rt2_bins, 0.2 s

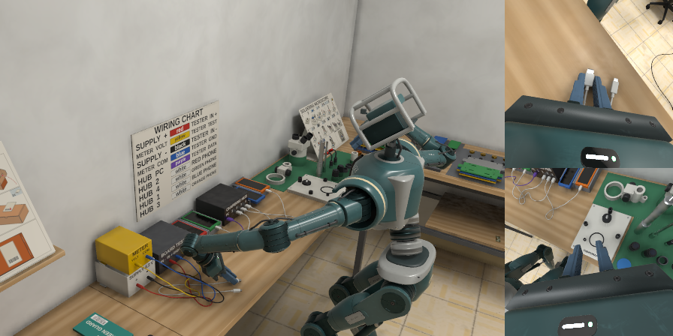R 292 -391 258, 54 40 -74, 59 -81 -1, 26. L 371 451 16, -49 -47 -73, -70 72 0, 16. Base. Camera -373 1605 1087, 46 -78 -43, -85 -53 4

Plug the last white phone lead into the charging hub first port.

0 128 128 128 128 128 128 195 128 128 128 128 128 128 255 128 128 128
